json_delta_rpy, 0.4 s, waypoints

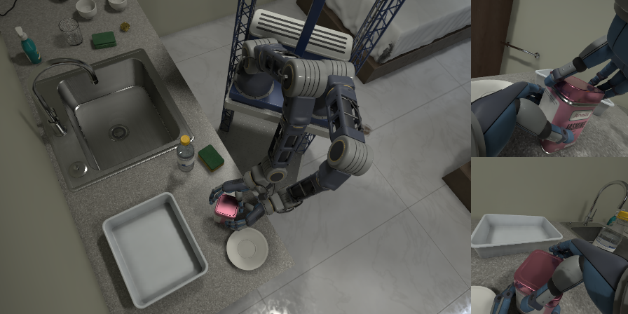R 708 -102 109, 61 -6 -79, -1 -100 7, 81, tips 13 -16 101, 18 88 105, 4 91 105, -10 92 101. L 708 -75 53, 3 -95 -30, -99 1 -11, 71, tips 13 3 104, 18 -81 105, 3 -80 105, -10 -80 102. Camera 1086 -96 1243, -45 -2 -89, -26 96 11

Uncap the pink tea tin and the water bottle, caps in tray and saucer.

{"right": {"position": {"x": 0.2, "y": 0.1, "z": 0.2}, "thumb": {"thumb_x": -0.2, "thumb_y": 1.2, "thumb_z": 0.1}, "index": {"index_x": 0.0, "index_y": -7.5, "index_z": 0.4}, "middle": {"middle_x": 0.0, "middle_y": -8.9, "middle_z": 0.4}, "ring": {"ring_x": 0.0, "ring_y": -8.4, "ring_z": 1.0}}, "left": {"position": {"x": -0.1, "y": 0.1, "z": 0.0}, "grip": 0.47, "thumb": {"thumb_x": 1.1, "thumb_y": -32.5, "thumb_z": -1.0}, "index": {"index_x": 0.0, "index_y": 18.1, "index_z": 1.1}, "middle": {"middle_x": 0.0, "middle_y": 9.1, "middle_z": 0.0}, "ring": {"ring_x": 0.0, "ring_y": 6.4, "ring_z": 0.0}}}
